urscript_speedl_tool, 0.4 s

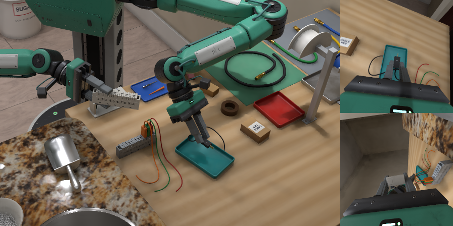R -106 926 1039, 83 8 -56, -9 100 1, 39. L 160 1051 1032, 48 74 -47, -68 -3 -74, 17. Camera 1973, 5 68 73, 100 -7 0

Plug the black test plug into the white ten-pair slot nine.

speedl(in_tool([0.000, 0.000, 0.000, 0.00, 0.00, 0.00]), a=5) # right
rq_move(187) # right
speedl(in_tool([0.110, 0.031, -0.188, -0.23, -1.20, -0.70]), a=5) # left
rq_move(255) # left
